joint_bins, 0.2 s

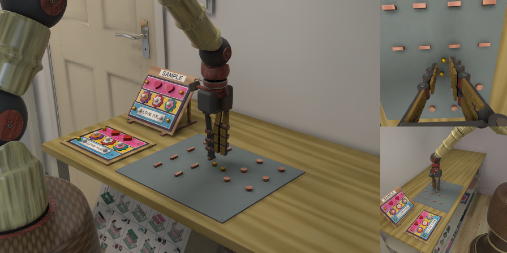R joints -31 33 29 76 1 41 94, 586 341 54, 0 1 -100, 90 45 0, 24. Torso joints 255. Base. Camera 83 -966 716, 29 87 -39, 95 -32 -3

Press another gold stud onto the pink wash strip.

129 129 128 127 128 127 127 46 128 128 128 128
